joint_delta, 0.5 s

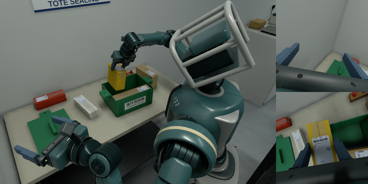R joints 108 41 -84 110 -101 100 102, 493 -180 251, 48 -16 -86, -56 -82 -15, 54. L joints 11 52 39 141 -127 75 20, 416 386 358, 100 0 -7, 0 -100 -4, 110. Torso joints 310. Base. Camera 46 595 763, 31 -74 -60, -91 -41 3

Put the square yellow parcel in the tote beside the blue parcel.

R440486465490428448514497 L500500500500500500499500 B500500500
